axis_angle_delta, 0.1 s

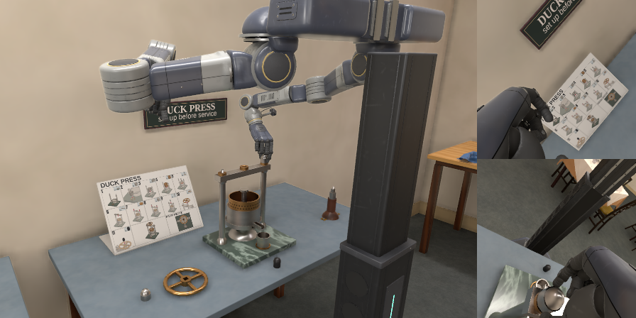R 513 -191 335, 0 0 -100, -98 20 0, 21, tips 15 22 124, 15 72 125, 7 43 74, -10 40 66, -21 39 59. L 503 258 527, 0 0 -100, -95 30 0, 29, tips 16 -17 107, 16 -77 108, 6 -44 74, -9 -40 66, -21 -39 60. Base. Camera -518 770 740, 75 -60 -28, -62 -78 2

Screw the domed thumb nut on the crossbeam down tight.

right position: 0.0 0.0 0.0; rotation: -0.02 0.03 -1.00 2.0; gripper: 1.3; thumb: 0.0 0.6 -0.1; index: 0.0 -0.6 -0.1; middle: 0.0 0.0 0.0; ring: 0.0 0.0 -0.1; little: 0.0 0.0 0.0
left position: 0.0 0.0 0.0; thumb: 0.0 -0.1 0.0; index: 0.0 0.0 0.0; middle: 0.0 0.0 -0.1; ring: 0.0 0.0 0.0; little: 0.0 0.0 0.0
base: 0.0 0.0 0.0
